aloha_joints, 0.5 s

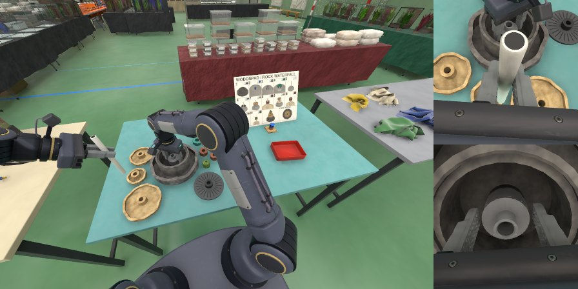R joints -38 50 -18 74 -5 66 66, 517 9 54, 0 0 -100, 61 79 0, 62. L joints 10 12 -1 89 32 74 84, 477 195 225, 19 -74 -64, -97 -25 0, 15. Torso joints 393. Base. Head -21 47. Camera 47 -28 606, 63 -25 -73, -37 -93 0
[0.169, 0.218, -0.025, 1.559, 0.558, 1.297, 1.458, 0.13, -0.670, 0.868, -0.312, 1.298, -0.085, 1.155, 1.146, 0.56, 0.393, 0.000, 0.000, 0.000, -0.375, 0.820]

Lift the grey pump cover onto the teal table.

[0.169, 0.218, -0.025, 1.559, 0.558, 1.297, 1.458, 0.01, -0.669, 0.870, -0.311, 1.294, -0.086, 1.158, 1.149, 0.20, 0.393, 0.000, 0.000, 0.000, -0.374, 0.820]
